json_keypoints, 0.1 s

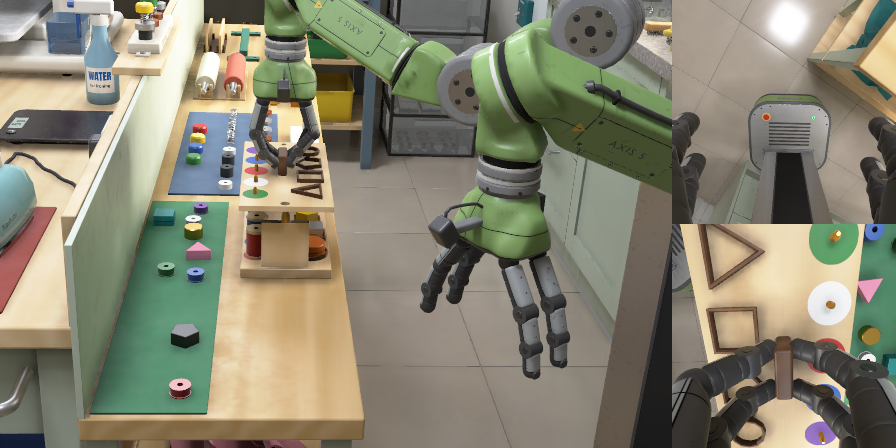R 271 -527 147, 1 0 -100, 84 -54 0, 7, tips 18 -12 145, 18 11 146, -18 12 146, -18 -11 146. L 387 37 162, 0 0 -100, 0 -100 0, 126, tips 18 74 147, 18 -74 147, -18 -74 147, -18 74 147. Base. Camera 1023 626 636, -55 -74 -40, -81 58 4
{"right": {"points": [270.3, -527.8, 267.4, 259.8, -520.2, 147.3, 282.5, -534.7, 147.4], "thumb": [18.4, -11.5, 145.2], "index": [18.4, 11.5, 145.8], "middle": [-18.4, 11.5, 145.7], "ring": [-18.4, -11.5, 146.0]}, "left": {"points": [387.0, 37.3, 282.3, 386.7, -35.6, 162.2, 386.8, 110.5, 162.4], "thumb": [18.4, 74.0, 146.6], "index": [18.4, -74.1, 146.5], "middle": [-18.4, -74.1, 146.5], "ring": [-18.4, 74.1, 146.5]}, "base": [0.0, 0.0, 0.000]}

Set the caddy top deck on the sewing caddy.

{"right": {"points": [261.1, -541.8, 264.9, 253.3, -536.7, 144.8, 270.2, -547.4, 144.9], "thumb": [18.4, 17.2, 127.0], "index": [18.4, -31.0, 114.5], "middle": [-18.4, -30.0, 115.3], "ring": [-18.4, 31.3, 114.5]}, "left": {"points": [387.0, 37.6, 282.2, 386.7, -35.4, 162.2, 386.7, 110.7, 162.3]}, "base": [0.1, 0.1, 0.000]}
